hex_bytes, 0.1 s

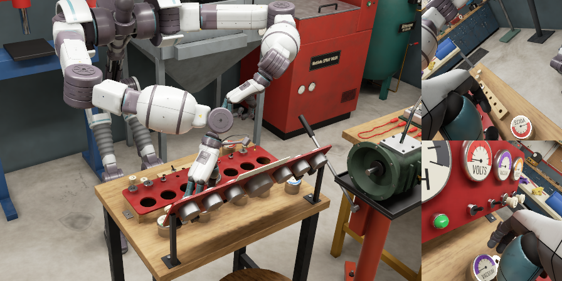R -2 911 1162, -2 100 -1, -54 -2 -84, 65, tips 22 16 153, 33 100 155, 9 101 154. L 120 824 1522, -1 100 -1, 95 1 32, 16, tips 24 -33 134, 26 -83 135, 9 -54 93. Base. Camera 1806, 1 51 86, 100 -3 0

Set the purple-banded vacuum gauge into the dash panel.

7FF80184380080080073A800800800800800800800800800800800800800800800DE9800800800800800800800800800800800800
